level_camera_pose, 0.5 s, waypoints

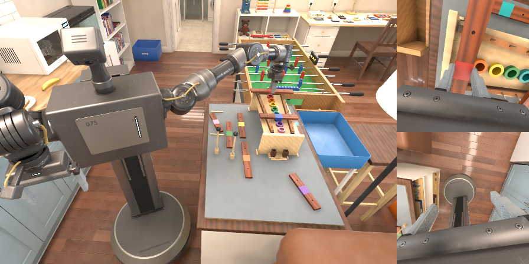R -357 485 306, 0 100 0, -95 0 -33, 110. L 439 673 1121, 0 100 -1, -6 -1 -100, 33. Base. Camera 866, 0 67 74, 100 0 0
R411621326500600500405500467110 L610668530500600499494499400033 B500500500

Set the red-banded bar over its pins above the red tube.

L610673530500600498494498400025
